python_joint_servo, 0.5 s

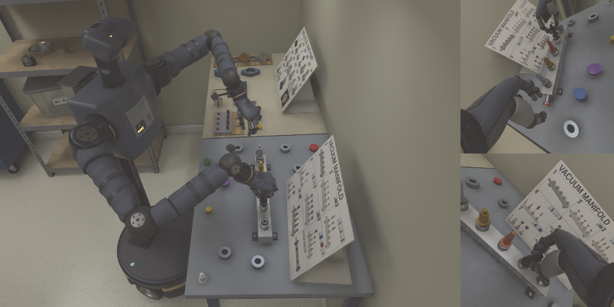R joints 67 31 -65 93 56 -68 24, 616 -72 130, 1 1 -100, 85 53 2, 11, tips 15 33 124, 23 58 125, 6 61 125, -10 43 56, -22 41 51. L joints 96 72 -100 129 69 -54 35, 458 219 154, 0 0 -100, -87 49 0, 32, tips 15 -23 124, 24 -70 126, 7 -70 125, -10 -40 66, -22 -39 60. Torso joints 713. Base. Camera 833 -791 1062, -30 65 -69, 93 35 -7
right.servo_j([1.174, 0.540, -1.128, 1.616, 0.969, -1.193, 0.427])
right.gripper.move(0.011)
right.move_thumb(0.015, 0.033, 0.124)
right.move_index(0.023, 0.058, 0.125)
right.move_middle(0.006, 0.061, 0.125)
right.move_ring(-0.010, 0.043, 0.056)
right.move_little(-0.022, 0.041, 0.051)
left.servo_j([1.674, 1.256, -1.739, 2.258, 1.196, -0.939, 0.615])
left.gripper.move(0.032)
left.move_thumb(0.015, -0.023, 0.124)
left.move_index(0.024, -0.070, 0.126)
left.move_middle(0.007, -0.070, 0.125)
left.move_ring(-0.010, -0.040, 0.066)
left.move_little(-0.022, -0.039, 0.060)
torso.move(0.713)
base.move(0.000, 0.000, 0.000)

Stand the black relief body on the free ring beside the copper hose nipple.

right.servo_j([1.153, 0.549, -1.159, 1.622, 0.936, -1.146, 0.442])
right.gripper.move(0.000)
right.move_thumb(0.016, 0.048, 0.119)
right.move_index(0.022, 0.051, 0.122)
right.move_middle(0.006, 0.053, 0.122)
right.move_little(-0.021, 0.041, 0.051)
left.servo_j([1.674, 1.256, -1.740, 2.258, 1.195, -0.939, 0.615])
left.move_little(-0.021, -0.039, 0.059)
